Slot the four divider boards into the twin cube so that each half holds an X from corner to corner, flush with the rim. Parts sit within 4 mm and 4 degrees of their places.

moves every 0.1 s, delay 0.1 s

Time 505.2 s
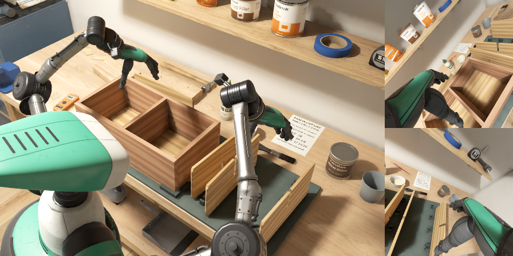C542 R551683442500600500588500548096t515488623i521606624m504606625r487607622l472604602e527673353 L462684511500600500413500451096t515512623i521394624m504394625r487393622l472396602e376690508

hold
R499497500 L499498500
R499492499e498493499 L499493499e497492498
R499486499e496487498 L499487499e495484497
R498481499e495480498 L498481499e493477496
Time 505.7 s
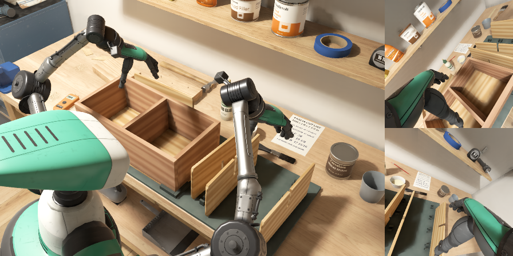C542 R551679442500600501588499548096t515488623i521606624m504606625r487607622l472604602e526670353 L462681511500600500413500451096t515512623i521394624m504394625r487393622l472396602e375686507

R498478499500500499500e494477499 L498478499500500499500e492472495
R499473499e493474499 L499473499e491466493
R500473500e493474500 L500472500e492464493
R500474500e493474500 L500474500e494466494
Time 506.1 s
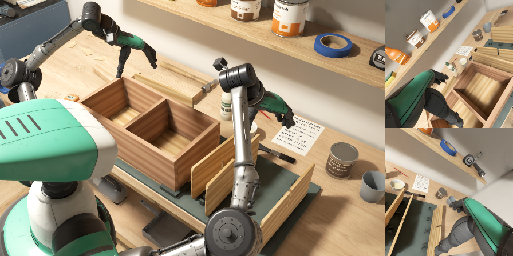C542 R550668441501600501588499548096t515488623i521606624m504606625r487607622l472604602e523659353 L461670510501600500413501451096t515512623i521394624m504394625r487393622l472396602e371672504

R501476500e494475500 L501476500e494468494
R501478500e494477500 L500478500e494470495
R500480500e495478499 L500479500e495473496
R500480500e496478499 L500480500e496473496
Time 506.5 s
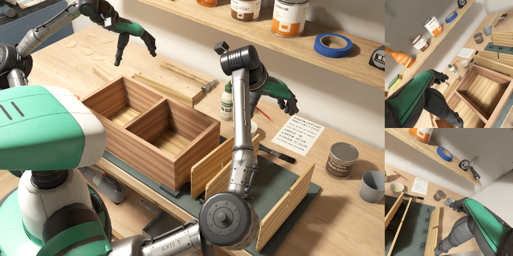C542 R551658441501600500588499548096t515488623i521606624m504606625r487607622l472604602e521649353 L461660510501600500413501452096t515512623i521394624m504394625r487393622l472396602e369659502

R500479500e496477499 L501479500e496472496
R500479500e496477500 L501478500e496472496
R500480501e496478500 L500479500e497473496
R501480501e497479500 L500480500e497474497
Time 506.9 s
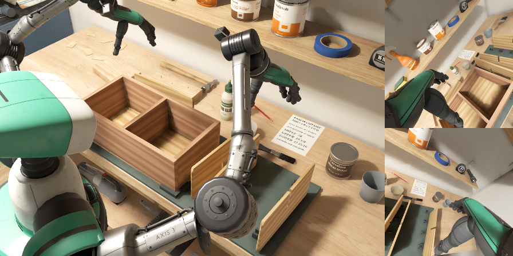C542 R551649441501600500588499548096t515488623i521606624m504606625r487607622l472604602e519639353 L462651510501600500413501452096t515512623i521394624m504394625r487393622l472396602e367647500

R501479500e497478500 L500479501e497473497
R501478500e497477499 L501478501e498473497
R500480500500500501500e498478500 L501480500500500500500e498475498
R500480500e498478500 L500479499e498474498
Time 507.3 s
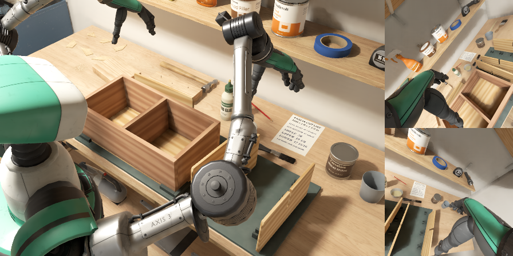C542 R551640442501600500588499548096t515488623i521606624m504606625r487607622l472604602e518630353 L462642511501600500413500452096t515512623i521394624m504394625r487393622l472396602e366636499

R501480500e498478499 L500479500e498474498
R501483500e499480498 L501483500e499478499
R500488500e500484498 L501488500e499484500
R500494500e501492499 L500493500
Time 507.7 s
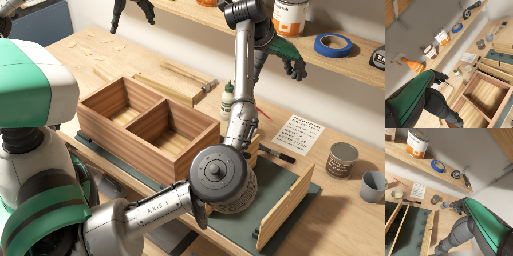C542 R551633442500600500588500548096t515488623i521606624m504606625r487607622l472604602e517621353 L462635511501600500413500452096t515512623i521394624m504394625r487393622l472396602e365626498

Re501499500 L500498500
hold
hold
hold
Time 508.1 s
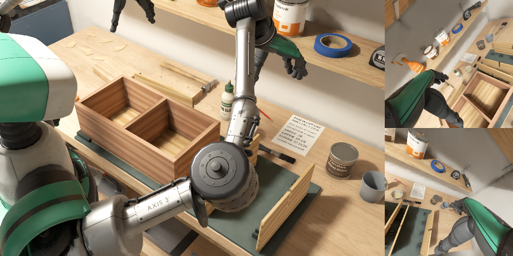C542 R551633442500600500588500548096t515488623i521606624m504606625r487607622l472604602e517621353 L462635511501600500413500452096t515512623i521394624m504394625r487393622l472396602e365626499

hold
L499499500 B501497502
B506488509
L501499499500500501500 B513475519
B519463528
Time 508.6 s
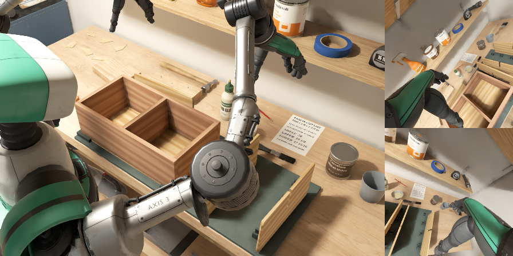C542 R551633443501600500587499550096t515488623i521606624m504606625r487607622l472604602e523621352 L461635511501600499413501450096t515512623i521394624m504394625r487393622l472396602e367626494

B524454535
R509501494 B527448539
B528447540
B527449539
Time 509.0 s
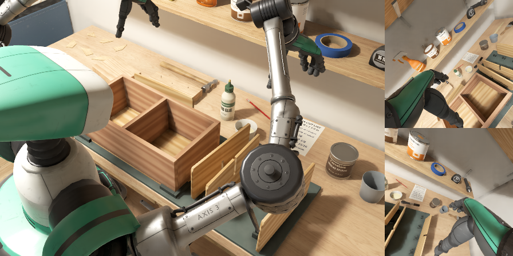C542 R566633442500600501581500558096t515488623i521606624m504606625r487607622l472604602e546621351 L469634500500600500419500441096t515512623i521394624m504394625r487393622l472396602e376625474

B525454536
B520463529
B513475520
B506487510
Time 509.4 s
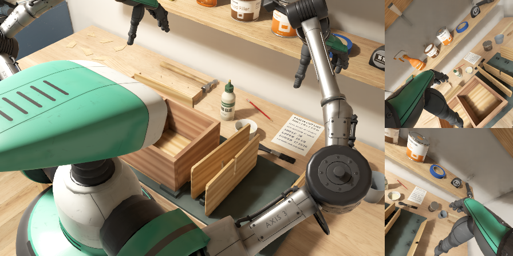C542 R578633445500600501575500566096t515488623i521606624m504606625r487607622l472604602e564621352 L476635494500600500425500434096t515512623i521394624m504394625r487393622l472396602e383625460

hold
hold
hold
hold
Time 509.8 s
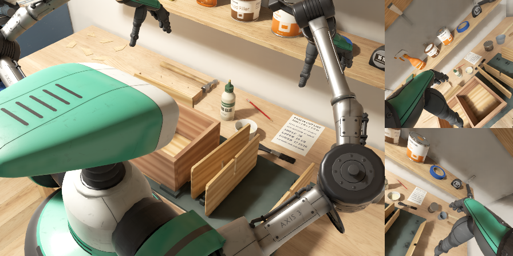C542 R577633446500600500575499567096t515488623i521606624m504606625r487607622l472604602e565621352 L475635493500600500426500433096t515512623i521394624m504394625r487393622l472396602e384625459

hold
hold
hold
hold
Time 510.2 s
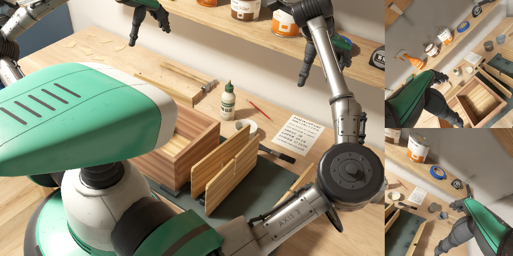C542 R579633446500600501575500567096t515488623i521606624m504606625r487607622l472604602e565621352 L476635493500600500426500433096t515512623i521394624m504394625r487393622l472396602e384625459

hold
hold
hold
Li501500500r500505501
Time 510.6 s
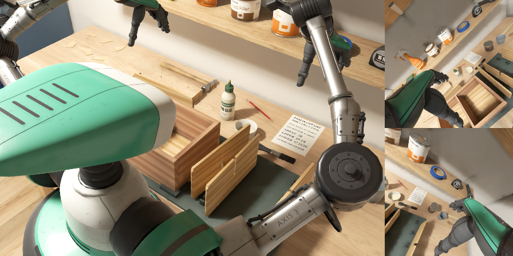C542 R578633446500600500575499567096t515488623i521606624m504606625r487607622l472604602e565621352 L475635493500600500426500433096t515512623i521394624m504394625r487393622l472396602e384625459

Lm501500500r500528499l501515506
Li502500500m502500500r501560478l505546502
Lr502560452l507564478
Lr503536447l506549454
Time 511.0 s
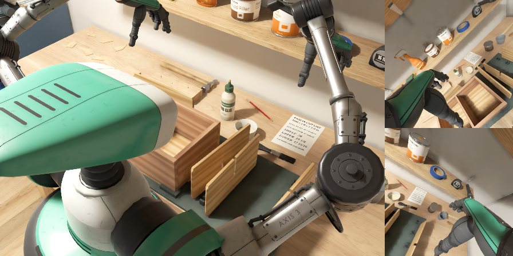C542 R578633446500600501575500567096t515488623i521606624m504606625r487607622l472604602e565621352 L476635493500600500426500433096t515512623i523395624m505394625r486439613l474427609e384625459

Lr502509465l503521458
Ll500500478
Ll500499493
Lr500500499l500499497
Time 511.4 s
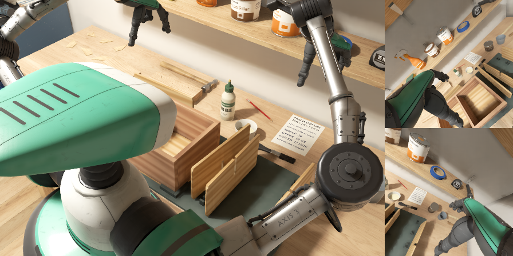C542 R578633446500600501575500567096t515488623i521606624m504606625r487607622l472604602e565621352 L475635493500600500426500433096t515512623i523394624m506394625r490460567l478461563e384625459

L499502501l501500498
L498505504499502499500
L497509506497503499500l501500499e498511503
L497514509496504498500e497514503
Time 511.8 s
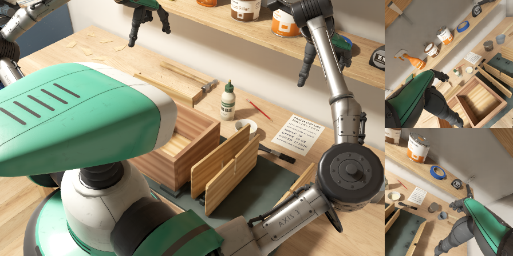C542 R578633446500600501575500567096t515488623i521606624m504606625r487607622l472604602e565621352 L475636494501600498425500434096t515512623i523394624m506394625r490460566l479461560e384628460

L498520510495506497500e497520505
L501524510495509497500e499526508
L505529509495511497500e503528510
L510533506494513496500e505531511
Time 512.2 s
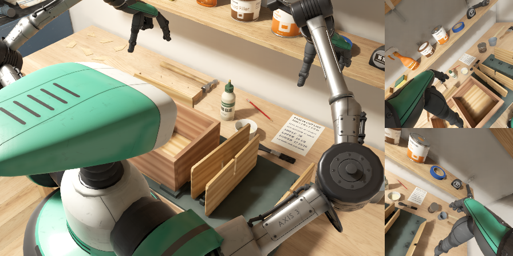C542 R578633446500600501575499567096t515488623i521606624m504606625r487607622l472604602e565621352 L475645498504600491418498443096t515512623i523394624m506394625r490460566l479461560e383638463

L518535502495516496500e511533513
L526537497496519496500e517534516
Re500500500 L534538491496521496500e522531516
L541535484498523496500e527527516
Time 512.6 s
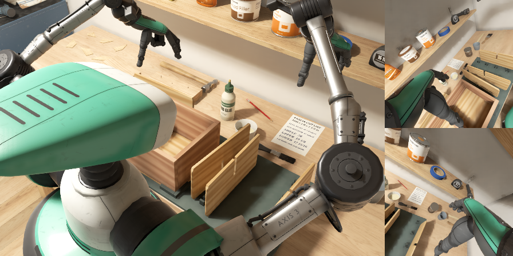C542 R578633446500600501575499567096t515488623i521606624m504606625r487607622l472604602e565620352 L484661497506598482406500465096t515512623i523394624m506394625r490460566l479461560e390652469

L546532477500524496500e532524516
L548530471501526496500e535519515
L549526466503526496500e538512514
L547523463505526497500e538508512
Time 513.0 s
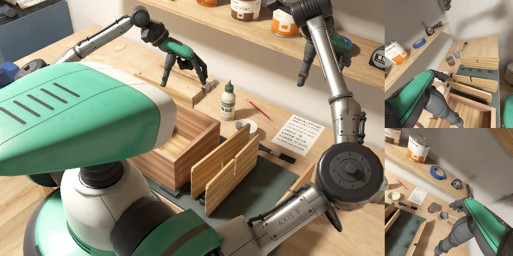C542 R578633446500600500575500567096t515488623i521606624m504606625r487607622l472604602e565621352 L504674487504598480400505502096t515512623i523394624m506394625r490460566l479461560e406661476

L543520461506525497500e538503510
L539517462507524498500e536499508
L533515465508521498500e534496506
L527513469507519499500e529494504
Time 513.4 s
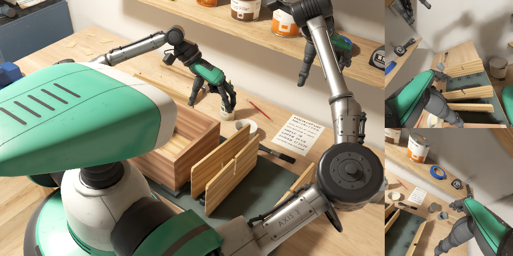C542 R578633446500600500575500567096t515488623i521606624m504606625r487607622l472604602e565621352 L521683471501599489408505539096t515512623i523394624m506394625r490460566l479461560e422661480

L520511473506516499500e523495502
L515508479506513499500e519495501
L510506485505509499500e513493501
L506504491503506500500
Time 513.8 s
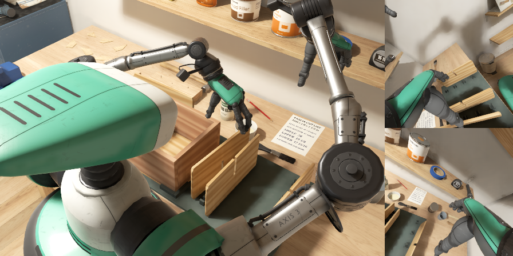C542 R578633446500600501575500567096t515488623i521606624m504606625r487607622l472604602e565621352 L530687461500600498419501559096t515512623i523394624m506394625r490460566l479461560e431658481

L503502496
L501500499
hold
hold
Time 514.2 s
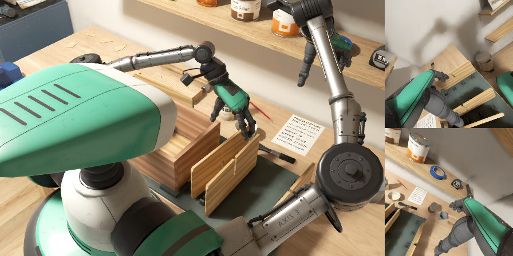C542 R578633446500600500575500567096t515488623i521606624m504606625r487607622l472604602e565621352 L531688459500600500421500562096t515512623i523394624m506394625r490460566l479461560e432658481

hold
Re502508505
Re504518510
Re503521513
Re501522515
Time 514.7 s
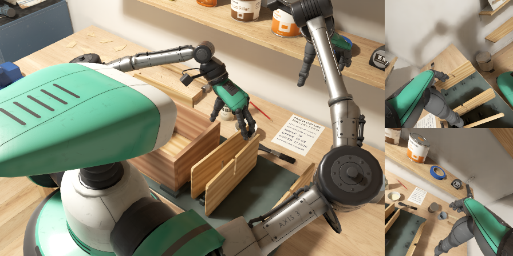C542 R578633446500600501575500567096t515488623i521606624m504606625r487607622l472604602e566627355 L531688459500600500421500562096t515512623i523394624m506394625r490460566l479461560e432658481

Re500523515
Re498521516
R500499496500499499500e500517508 L502502502t500496501i501507501m500504500
R501501487501497499500e507511491 L506511508t500490501i501513501m500510500
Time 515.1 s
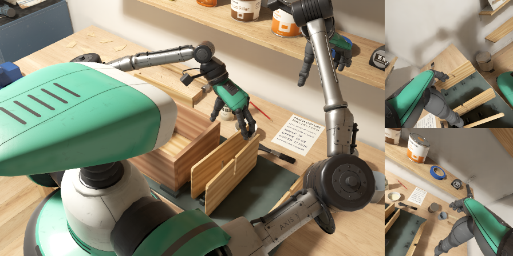C542 R578633446500600501575500567096t515488623i521606624m504606625r487607622l472604602e566636361 L531688459500600500421500562096t515512623i523395624m506394625r490460566l479461560e432658481

R504501475503495498500e516508470 L512522515t500489501i500514501m500512500
R507504462505492497500e521515457 L518535521t500488500i500512500m500512500
R509503452506489497500 L520543522t500488500i500512500m500512500
R510505445506488496500 L516550519t500487500i500511500m500512500
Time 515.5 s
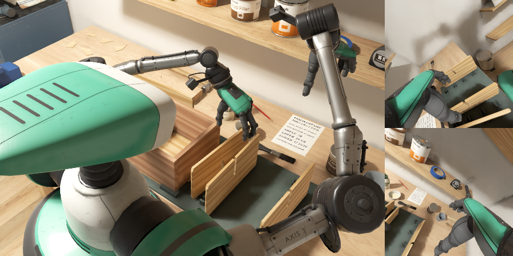C542 R580634434504600507568492573096t515488623i521606624m504606625r487607622l472604602e574642344 L537699467500600499421500562074t515499624i524411626m506408625r490460566l479461560e438663479

R509504441507487496500 L511547514501500499500t500486500i500511500m500512500
R508504440507487496500 L505537508t500488500i500505500m500512500
R508504440507487496500 L501524503t500491500i500505500m500505500
R509504440507486496500 L500510500t500498500i500504500m500505500
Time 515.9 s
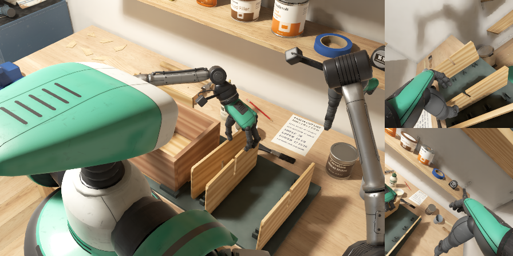C542 R585636410509598518553480583096t515488623i521606624m504606625r487607622l472604602e576652315 L541717472500600500421500562045t515483624i524423626m506423625r490460566l479461560e441669478

R509504442506487496500e479513427 Lt500498500m500503500
R509504448506488497500e472504433 Lt500497499i500503499m500504499r500500499
R507503458505490498500e469494442 L500500500t500501500i500501500m501501500r500499500
R504501473503494498500 Lt500498500i500502500m500502500r500500499
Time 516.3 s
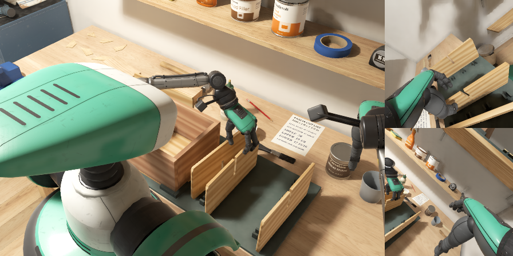C542 R588638387511595529535469588096t515488623i521606624m504606625r487607622l472604602e565653285 L541719471500600500421500562038t515480624i524427625m506427625r490460566l479461560e441669477

R500500487501496499500e489501485 Lt500492499i500505499m500504499r500500498l500500498
R500500491501498500500e504524509 Lt500499500i500501500m500501500r500501500l501500500
R503502493e506526512 Li500498500m500499500r500500501l500500501
Ll500500501
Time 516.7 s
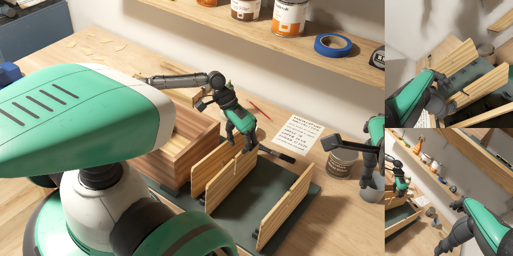C542 R589638381511594533530466589096t515488623i521606624m504606625r487607622l472604602e563659284 L541719472500600500421500562032t515476624i524430625m506429625r490460565l479461559e441669477

R501500498500500501500
hold
L499499500
hold
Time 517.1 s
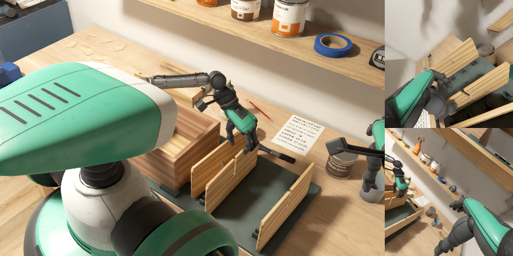C542 R589638380510594533531466589096t515488623i521606624m504606625r487607622l472604602e564659284 L541719471500600500421500562037t515479624i524427625m506427625r490460566l479461560e441669477

hold
hold
L501499500
hold
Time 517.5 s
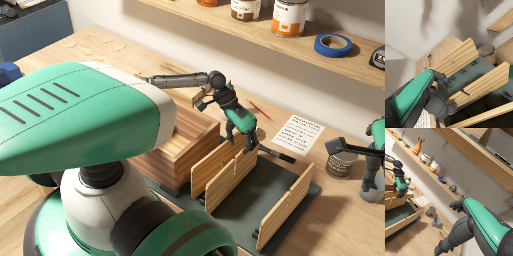C542 R589638380510594533531466589096t515488623i521606624m504606625r487607622l472604602e564659284 L541719472500600500421500562037t515480624i524427625m506427625r490460566l479461560e441669477

hold
hold
hold
L500509497t500495500i500504500m500504500
L500517495
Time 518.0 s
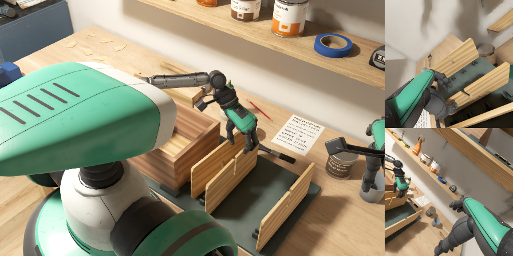C542 R589638380510594533531466589096t515488623i521606624m504606625r487607622l472604602e564659284 L541719472500600500421500562037t515479624i524427625m506427625r490460566l479461560e441670477

L500521495t500495500i500504500m500504500
L500521499t500496500i500504500m500504500e502505499
L500519500t500497500i500504500m500504500
L500515500t500497500i500504500m500504500
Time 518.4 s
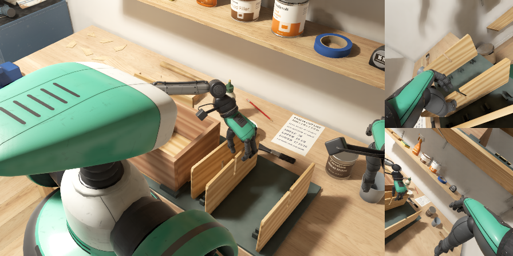C542 R589638380510594533531466589096t515488623i521606624m504606625r487607622l472604602e564659284 L541728470500600500421500562026t515474624i524432625m506432625r490460566l479461560e442672477

L500508500t500497500i500504500m500504500
Lt500496500i500504500m500504500
L500500500t500496500i500504500m500504500
Lt500496500i500505500m500504500
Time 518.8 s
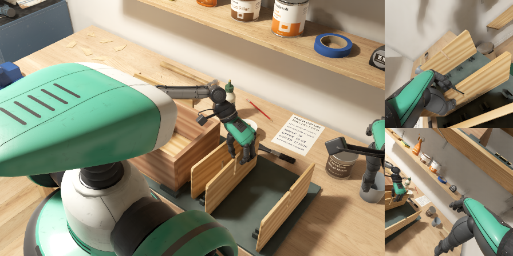C542 R589638380510594532531466589096t515488623i521606624m504606625r487607622l472604602e564659284 L541731470500600500421500562017t515470624i524437625m506437625r490460566l479461560e442673476

Lt500496500i500505500m500504500
Lt500496500i500505500m500504500
Lt500496500i500505500m500504500
Lt500496500i500505500m500504500
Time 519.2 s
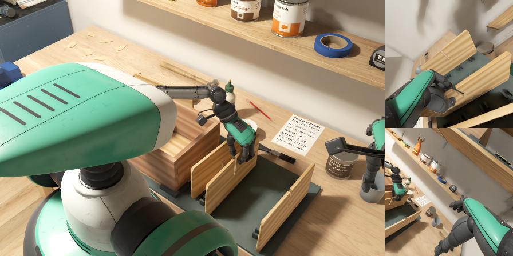C542 R589638380510594533531466589096t515488623i521606624m504606625r487607622l472604602e564659284 L541731470500600500421500562008t515465624i524443625m506442625r490460566l479461560e442673476

Lt500501500i500501500m500505500
Lt500496499i499502499m500501499
Lt501489496i499504498m500503498r500500498l500500498
Lt501482494i498507497m500504497r500500497l501500497
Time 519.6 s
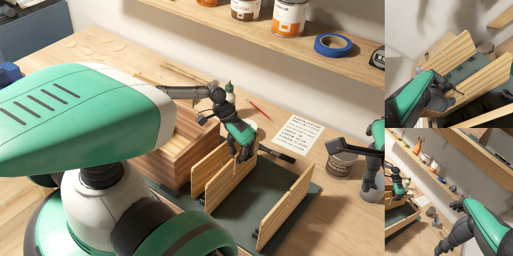C542 R589638380510594533531466589096t515488623i521606624m504606625r487607622l472604602e564659284 L541731470500600500421500562006t515466625i524444625m506444625r490460566l478461560e442673476

Lm500506497
L500498500i498508497m499507497r500500497l501499497
L500491500r500500497
L500483500l501500498
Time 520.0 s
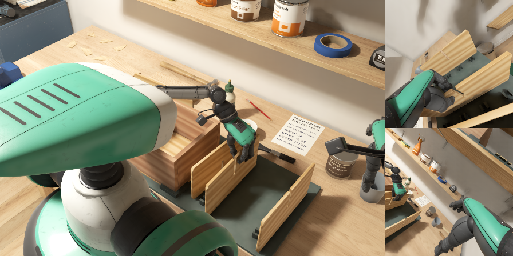C542 R589638380510594533531466589096t515488623i521606624m504606625r487607622l472604602e564659284 L541731470500600500421500562004t515464624i523444625m506444625r490460562l479460556e442673476

L500472499r500500497l500500498
L499463499
L498452500m500506497r500499497l500500498
L497444501e498479505
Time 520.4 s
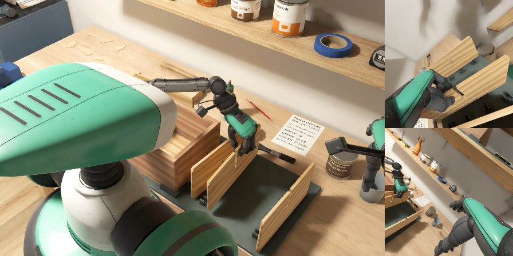C542 R589638380510594533531466589096t515488623i521606624m504606625r487607622l472604602e564659284 L541718470500600500421500562004t515464624i523444625m505444625r490460559l479460554e441668478

L492441504r500499498l500499498e496475506
L485443508e490478505
L478453511499496501500e481484504
L475463513499490500500r499499499l500499499e476484504
